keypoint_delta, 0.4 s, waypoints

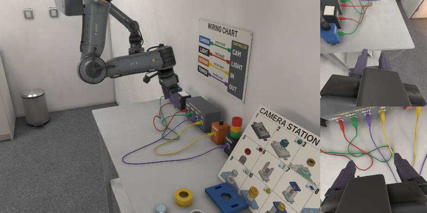R 48 524 1197, 20 98 8, 37 0 -93, 94. L -136 503 1658, 11 57 -82, -99 0 -13, 30. Base. Camera 685, 0 42 91, 100 1 0

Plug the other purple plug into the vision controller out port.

R491496497498500499498500499 L501499500499501501499501501 B500500500
